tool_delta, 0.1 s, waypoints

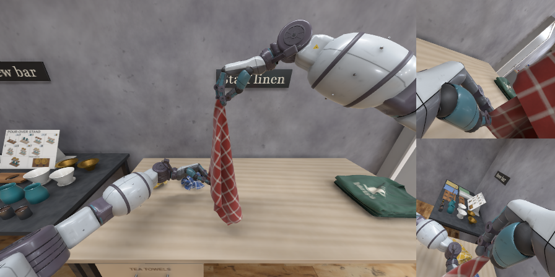R 59 73 510, -33 94 11, -88 -35 32, 0, tips 20 66 147, 33 56 150, 5 70 155. L -1 474 571, 81 21 -55, -56 -1 -83, 0, tips 18 -51 153, 30 -62 155, 3 -61 154. Base. Head 0 23. Camera 1481, 0 39 92, 100 0 0

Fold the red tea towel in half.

R503500498500500499500t506519488i495490494m502486493 L502501500500500500501t508459480i498528486m504511493 B501500500 E500501
